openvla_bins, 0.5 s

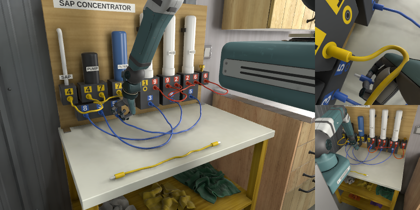R -187 52 919, -80 54 26, 58 59 56, 1, tips 18 35 106, 18 57 107, 6 45 63. Camera 404, 1 -95 -32

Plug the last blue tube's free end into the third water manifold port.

125 123 133 128 128 128 0 128 128 128 128 128 128 128 128 128
